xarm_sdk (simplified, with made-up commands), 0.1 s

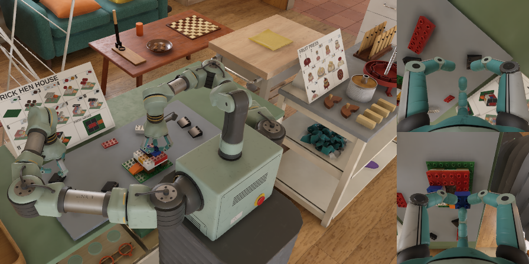R 396 -21 952, 0 0 -100, -86 51 0, 23, tips 0 -20 132, 16 9 132, -17 10 132. L 532 316 950, 0 0 -100, 43 90 0, 32, tips 0 24 132, 21 -12 132, -20 -12 132. Base. Camera -456 632 1965, 53 -54 -65, -68 -73 6
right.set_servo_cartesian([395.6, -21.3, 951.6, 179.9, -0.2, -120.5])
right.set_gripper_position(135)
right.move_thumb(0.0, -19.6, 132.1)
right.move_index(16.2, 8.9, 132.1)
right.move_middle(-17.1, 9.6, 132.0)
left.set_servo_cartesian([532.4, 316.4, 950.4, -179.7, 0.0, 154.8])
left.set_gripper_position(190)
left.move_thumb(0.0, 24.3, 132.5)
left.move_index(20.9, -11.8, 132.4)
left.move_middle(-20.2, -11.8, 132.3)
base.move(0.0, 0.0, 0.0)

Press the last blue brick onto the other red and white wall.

right.set_servo_cartesian([396.0, -20.0, 944.5, 180.9, -1.8, -121.7])
right.set_gripper_position(46)
right.move_thumb(0.0, -10.7, 126.1)
right.move_index(3.2, 2.0, 123.0)
right.move_middle(-3.2, 1.6, 122.0)
left.set_servo_cartesian([532.5, 316.5, 950.4, -179.8, 0.0, 154.8])
left.set_gripper_position(191)
left.move_thumb(0.0, 24.2, 132.5)
left.move_index(20.3, -12.1, 132.6)
left.move_middle(-20.3, -11.7, 132.2)
base.move(-0.1, -0.1, 0.0)
